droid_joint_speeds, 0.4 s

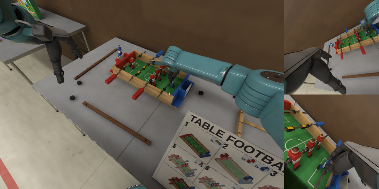R joints 85 9 -90 57 40 -73 85, 677 -110 86, 3 -1 -100, 89 -45 4, 12, tips 15 34 124, 21 61 125, 3 60 126. L joints 86 59 -49 131 70 -102 61, 446 245 319, -2 0 -100, -100 0 2, 96, tips 15 12 123, 21 -106 124, 4 -106 125. Torso joints 268. Base. Camera 158 7 558, 63 5 -77, 8 -100 0

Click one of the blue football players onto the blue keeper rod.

[0.10, 0.04, -0.07, 0.11, 0.09, -0.05, 0.04, 1.00, 0.000, 0.000, 0.000, 0.000, 0.000, 0.000, 0.000, 0.000, 0.000, 0.01, 0.01, 0.01, 0.02, 0.02, -0.01, 0.01, 0.00, 0.000, 0.000, 0.000, 0.000, 0.000, 0.000, 0.000, 0.000, 0.000, -0.002, 0.000, 0.000, 0.000]
